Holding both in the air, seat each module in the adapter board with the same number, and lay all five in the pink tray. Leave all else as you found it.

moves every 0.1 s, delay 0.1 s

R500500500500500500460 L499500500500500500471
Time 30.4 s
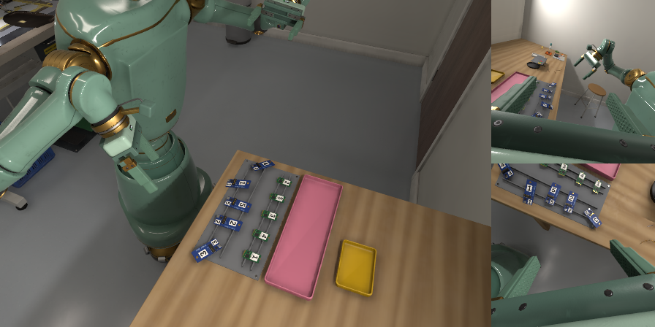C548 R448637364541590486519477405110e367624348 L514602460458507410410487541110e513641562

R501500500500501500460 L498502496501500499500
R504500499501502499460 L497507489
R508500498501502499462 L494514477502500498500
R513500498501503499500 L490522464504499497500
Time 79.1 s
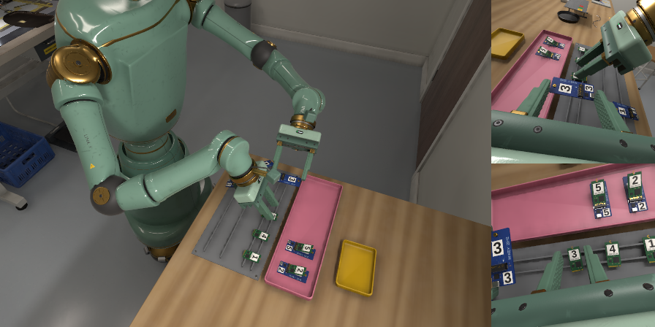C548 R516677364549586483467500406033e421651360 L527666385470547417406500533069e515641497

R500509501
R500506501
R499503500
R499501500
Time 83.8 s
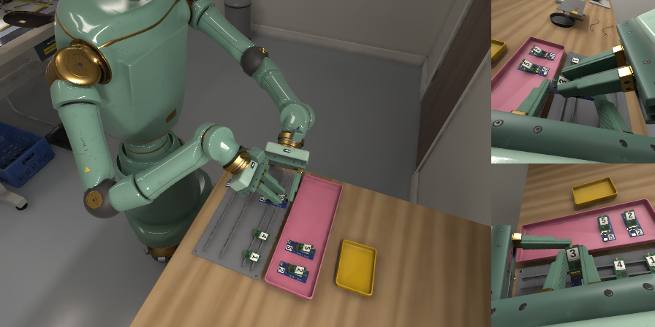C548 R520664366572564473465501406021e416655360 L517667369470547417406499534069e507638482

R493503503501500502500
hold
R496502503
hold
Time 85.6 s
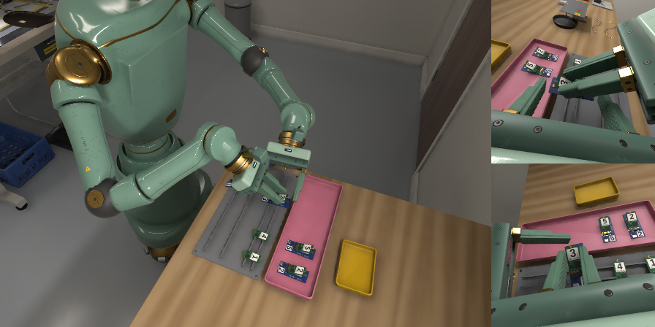C548 R521663366571565475467500406021e417654360 L518666369472547416405500532081e507638482

R499499501
hold
hold
hold
L501499504
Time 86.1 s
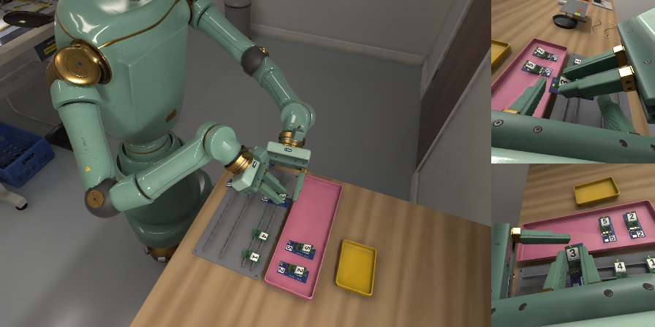C548 R521663366571565475467500406021e417654360 L518666369472547416405500532081e507638482

R501499499 L502499509
R506500496 L506498517
R513502493500502499500 L510496523
R524505486500503499500 L514491531
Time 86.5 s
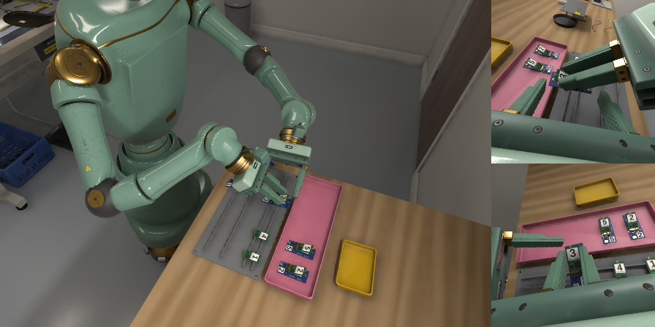C548 R523664365571566475467500406021e419653360 L520666374472547416405500532081e511640489

R533508480500503499500 L518486537e516503534
R535513478500503500500 L521483539
R532517480500503499500 L520482536
R522517486500503499500 L515484527
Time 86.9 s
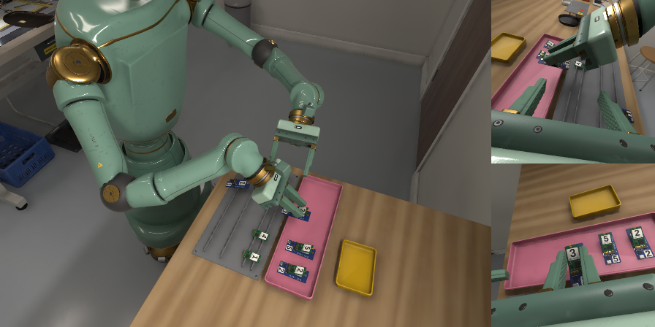C548 R536669357570566472462501407021e429651365 L528660390472547416405501532081e518640504

R510513493 L509489517
R502507498499501499500 L504494508
hold
hold
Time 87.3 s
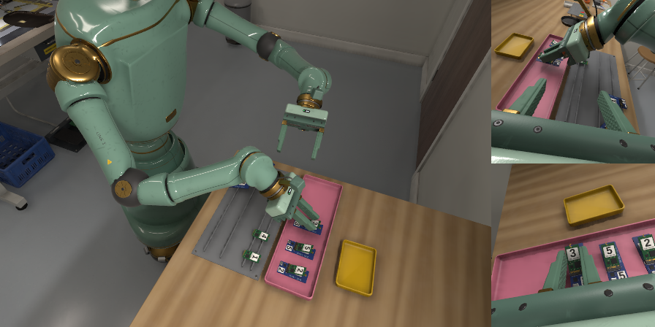C548 R540674354570565470460501408021e431652366 L532656396472547416405500532081e520638508

hold
R500504501
R500509501501501500500
R500510501
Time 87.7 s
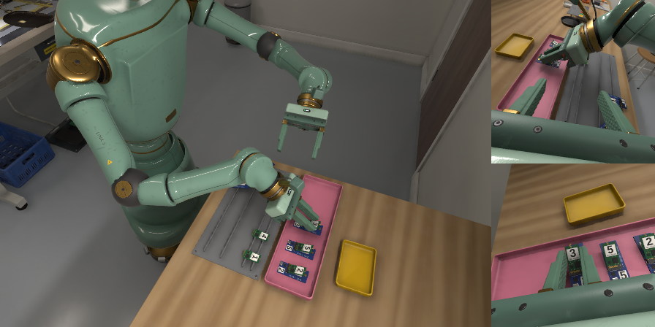C548 R541676354570565470460501409021e431653367 L532656396472547416405500532081e520638508

R500508501
R500506501
R499503500500500500512
R499501500
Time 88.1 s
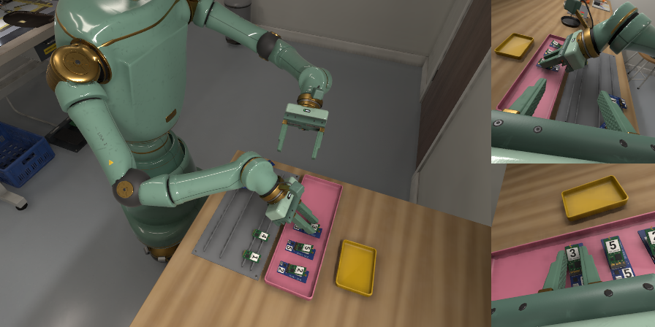C548 R541679354570565470459501409023e431653367 L532656396472547416405500532081e520638508

hold
hold
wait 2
R500495500
R499490501
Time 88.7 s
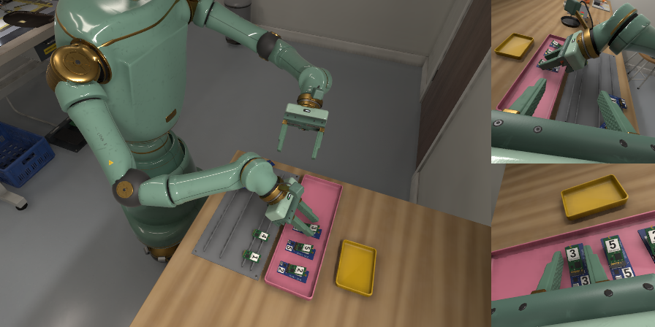C548 R541678354570565470459501409033e431653367 L532656396472547416405500532081e520638508

R493485506501499504500e502498498
R486482512502498508500e503496498
R477483522503498512500
R468485530504497514508
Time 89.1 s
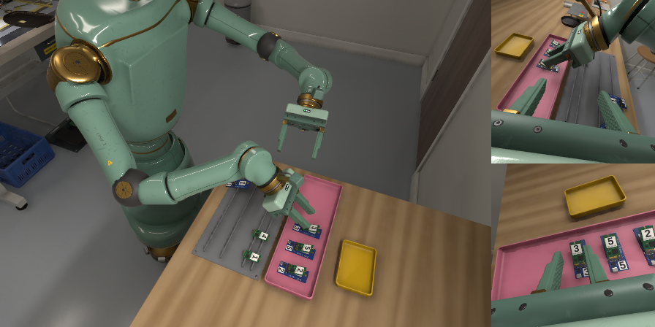C548 R535672359563573473461500408033e431652366 L532656396472547416405500532081e520638508

R462490534505497516500
R460494535505497516500
R460498536504497516500
R459501536505497517500
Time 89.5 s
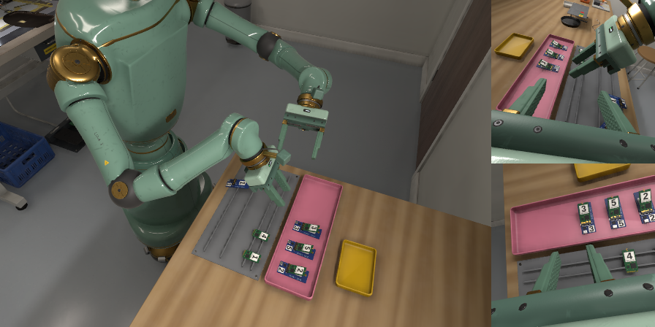C548 R519669374547586481465498406041e430651364 L532656396471547416405500532081e520639508

R459505536505498517500
R461509534505498517500
R472512523504498515500
R484512513503498512500
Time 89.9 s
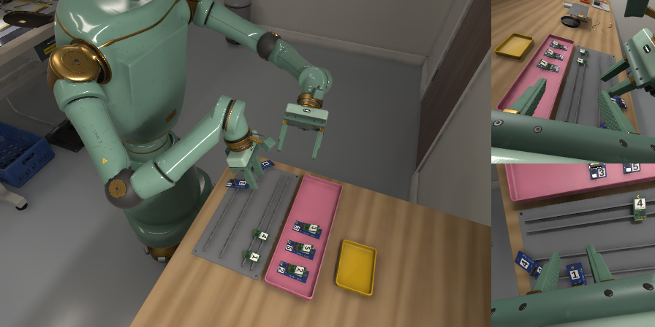C548 R504672387528595488468497405041e430647362 L532656396471547416405500532081e520639508

R492508506
Re501503502
R499500501501500501500
hold
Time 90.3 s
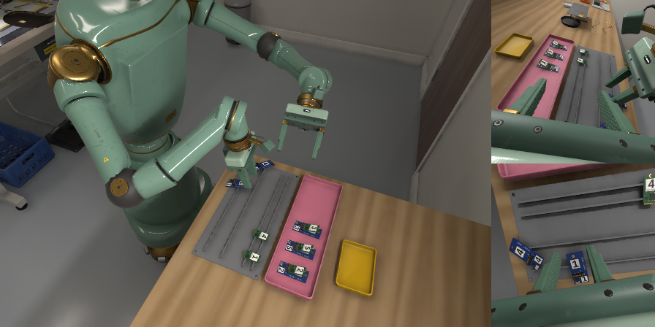C548 R502674389522597490469497405041e431648362 L532656396472547416405500532081e520639508

hold
R499505500500499500500
R500510500
R500512500
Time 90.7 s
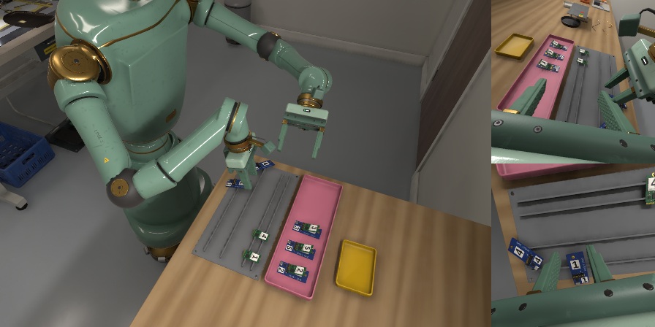C548 R502677389522597490470497405041e430649363 L532656396472547416405500532081e520639508

R500510500
R499507500
R500503500
R500501500
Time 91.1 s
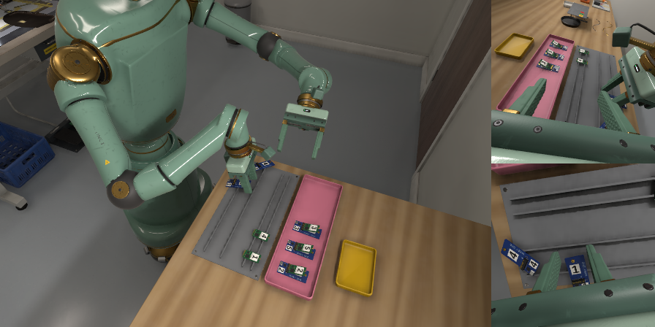C548 R502680389522597490470497405041e429651364 L532656396472547416405500532081e520639508

hold
hold
R499499500500500500476
hold
hold
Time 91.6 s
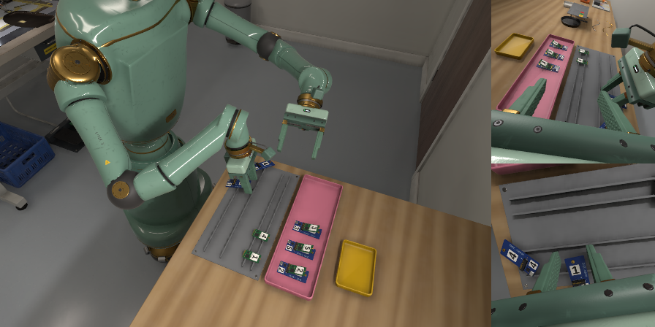C548 R502680389522597490470497405029e429651364 L532656396472547416405500532081e520639508

hold
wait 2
R499495500 L500500501
R500491500 L501500502
R502489499501501503500 L501499504
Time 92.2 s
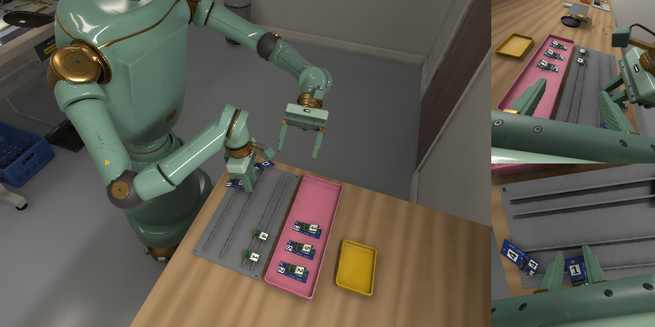C548 R502679388522597490470497405029e430650363 L532656396472547416405500532081e520639508

R505489496503503507500 L501499505
R510492492506505510500 L502499505
R514496489507507512500 L502499504
R511500492506506511500 L501499503
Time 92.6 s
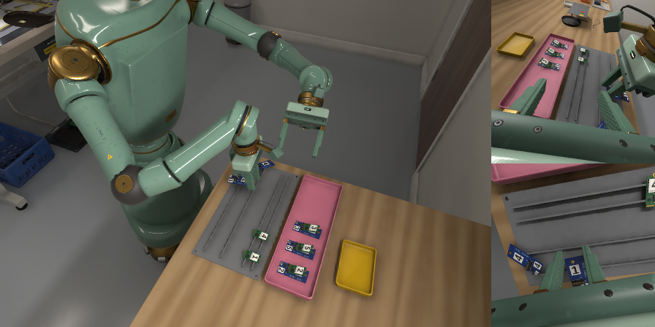C548 R506675386510599496465499406029e437642364 L533656398472547416405500532081e520639509

R506503496504504508500
R501502499502503504500 L499499502
R500500500501501501500
hold
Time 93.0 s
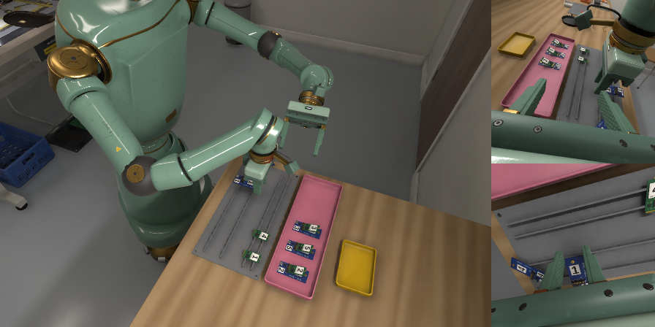C548 R508676384499600501460501409029e441640365 L533656399472547416405500532081e520639510

hold
R499505500
R498510500
R499512500
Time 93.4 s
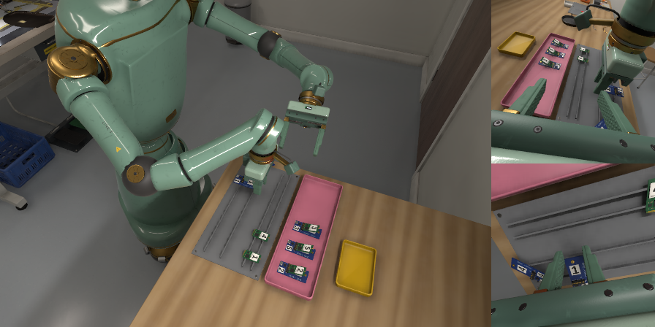C548 R508678384499600501460501408029e440642366 L533656399472547416405500532081e520639510

R500509500
R500506500
R499503500499500500512e499506503
Re499505503
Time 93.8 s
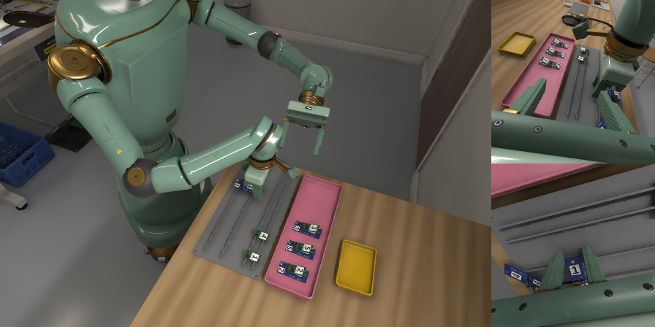C548 R508682384499600501460500408031e440644367 L533656399472547416405500532081e520639510

hold
hold
R500500500
hold
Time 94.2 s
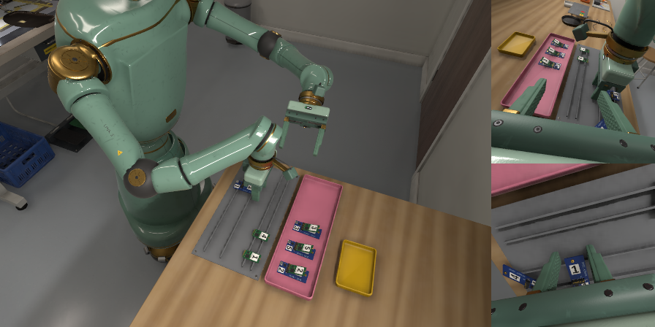C548 R508682384499600500460500408041e440645367 L533656399472547416405500532081e520639510

hold
hold
R499495501 L495501499
R499490499500500499500 L489503497500501500500
R499484493499500496500 L480506495500502500500
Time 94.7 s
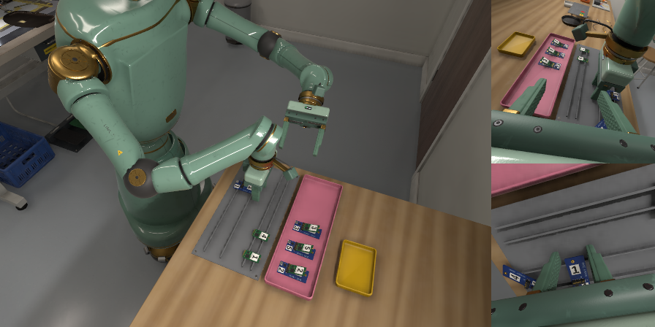C548 R508681384499600500460500408041e440644367 L532657398471547416405500533081e520639510

R499481484498500493500 L473509493
R497482470496500490500 L470510492500502500500
R496484458495500488492 L470511492
R495488452494499487500 L470512493500502500500
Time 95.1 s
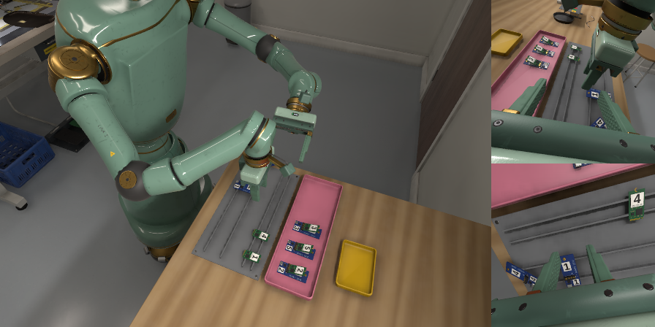C548 R507673372514599495460501408041e433643361 L519661395469547417406500535081e518643509

R495492451494499487500 L470512493
R496496450494500488500 L472514493500502500500
R496499449494500487500 L473516493
R495503450494499487500 L474518494500502500500
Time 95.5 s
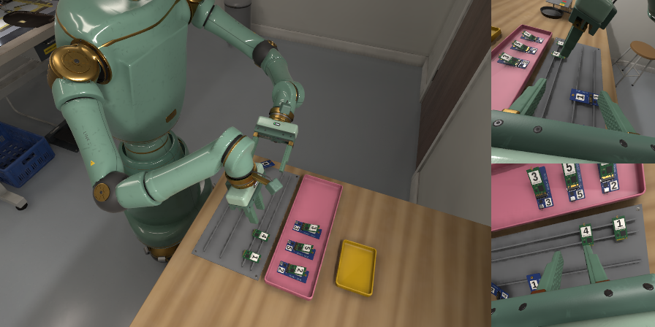C548 R505671353529595488461500408033e421647357 L508667392467547418407500537081e515648507

R495507454494499487500 L477519495
R497509468495500488500 L484516497500501500500
R499510482496500491500e483513504 L492511498500501500500
R500506493497500495500 L498506500500501500500
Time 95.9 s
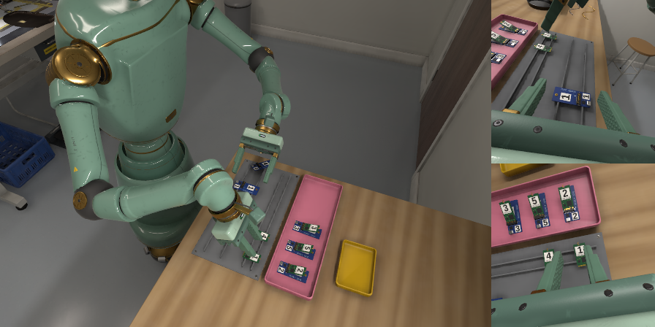C548 R503674336545587482462500407033e411652357 L500674390466547419408500539081e512652506

hold
L500500501
hold
hold
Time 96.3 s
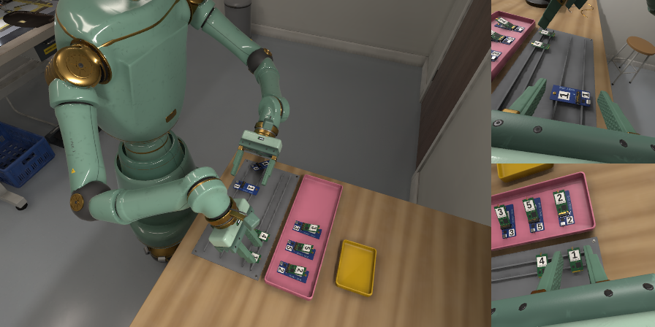C548 R504675335548586480462500407033e410653357 L500675390465547419408500540081e512652506

R500500500
R500503501 L500502500
R499508501 L499507500
R499511501 L498510500
R499511501 L499510500
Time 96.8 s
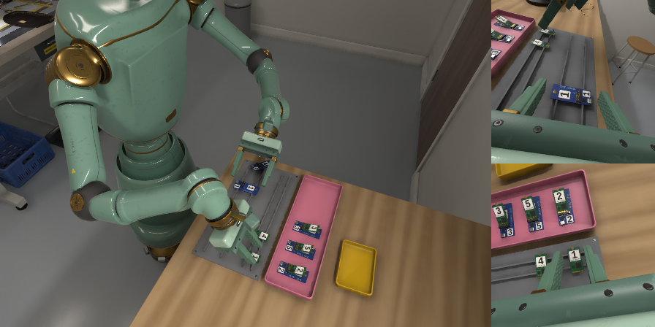C548 R503678335547586480462499407033e410654358 L500678390465547419408500540081e511653506

R500508501501500499500 L499508500
R500505501 L499505501
R499502500500500500500 L499502501
R499501500
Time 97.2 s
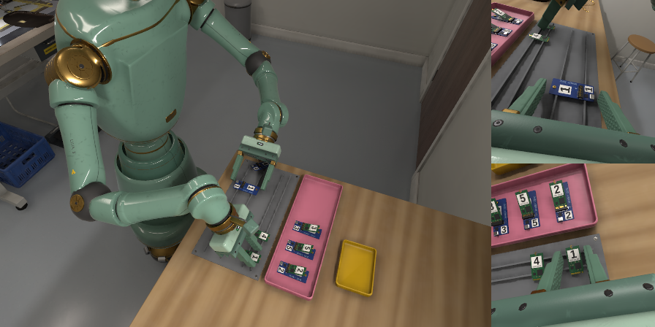C548 R503681335548586481462500407033e409655358 L500681390465547419408500540081e510654506

L500499500
L500499500
R500499500500500500477 L500499500500500500476
hold
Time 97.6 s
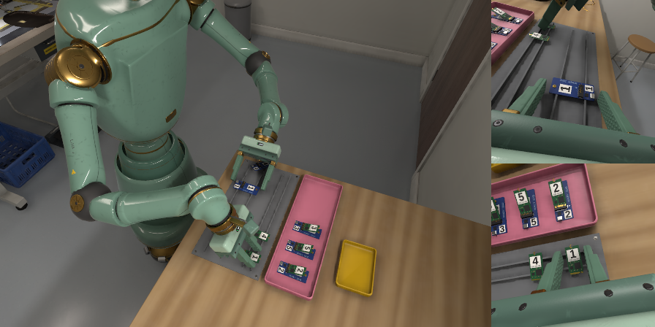C548 R503681335548586481462500407031e409655358 L500681390465547419408500540079e510654506

hold
R499499501
hold
hold
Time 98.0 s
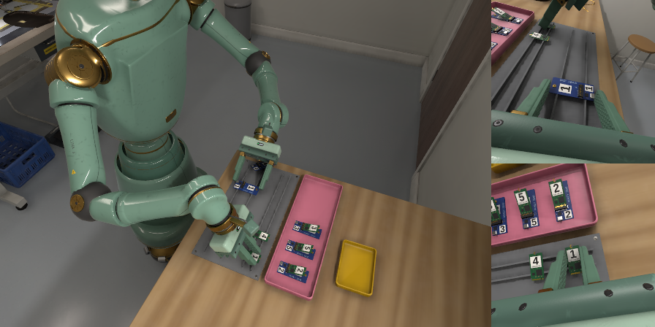C548 R503681335548586481462500407021e409655358 L500681390465547419408500540069e510654506

hold
R500495500 L499495500
R500489501500500499500 L500490500500499500500
R502481506499498496500 L502484496500498500500
R505475513498496493500 L504479489499496500500
